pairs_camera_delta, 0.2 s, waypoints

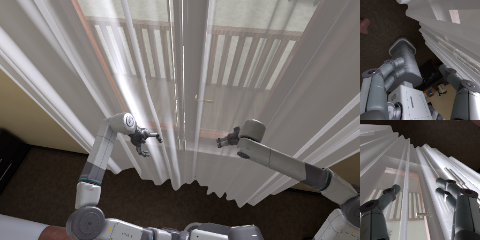R 233 108 932, -14 28 95, -98 12 -18, 73, tips 0 -50 146, 12 40 147, -12 40 147. L -138 138 973, 41 54 73, 74 -67 7, 73, tips 0 50 146, 12 -40 147, -12 -40 147. Camera 2210, -3 -55 -83

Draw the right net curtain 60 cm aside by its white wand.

R: position x=-52 y=+24 z=+57 rotation rx=+11.8 ry=-12.0 rz=-8.6 grip=-11 thumb thumb_x=+0 thumb_y=+5 thumb_z=+0 index index_x=+0 index_y=-5 index_z=+0 middle middle_x=+0 middle_y=-5 middle_z=+0 | L: position x=+17 y=+14 z=+42 rotation rx=-8.1 ry=-5.0 rz=-30.4 grip=-10 thumb thumb_x=+0 thumb_y=-3 thumb_z=+0 index index_x=+0 index_y=+4 index_z=+0 middle middle_x=+0 middle_y=+4 middle_z=+0
